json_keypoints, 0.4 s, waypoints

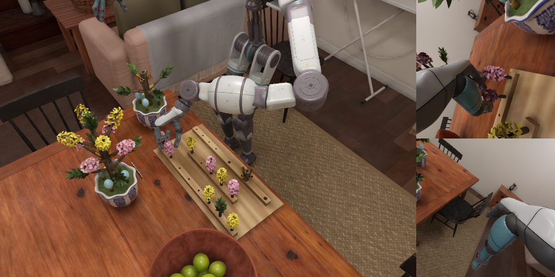R 469 -504 1114, 0 0 -100, 100 0 0, 119, tips 21 -14 152, 30 130 154, 6 130 155. L 678 218 880, 29 41 -86, -82 57 -1, 22, tips 22 -27 153, 22 -86 155, 9 -54 87. Base. Camera 1083 948 1866, -42 -50 -76, -75 66 -1
{"right": {"points": [468.9, -503.9, 1234.2, 399.1, -504.0, 1114.4, 538.1, -503.9, 1114.0], "thumb": [21.3, -13.6, 151.9], "index": [30.0, 129.6, 153.6], "middle": [5.7, 130.3, 154.5]}, "left": {"points": [643.4, 168.2, 983.9, 660.8, 229.6, 880.1, 695.9, 205.5, 880.5], "thumb": [21.7, -27.3, 152.8], "index": [22.4, -86.0, 154.8], "middle": [9.0, -54.4, 86.6]}, "base": [0.0, 0.0, 0.000]}

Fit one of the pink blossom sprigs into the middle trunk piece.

{"right": {"points": [468.5, -504.2, 1234.4, 399.0, -504.3, 1114.4, 538.0, -504.1, 1114.4]}, "left": {"points": [643.4, 168.2, 996.0, 666.8, 225.5, 892.2, 689.9, 209.6, 892.4], "thumb": [22.3, -32.0, 152.1], "index": [23.4, -81.5, 154.0], "middle": [9.0, -54.4, 83.6]}, "base": [0.1, -0.1, 0.000]}
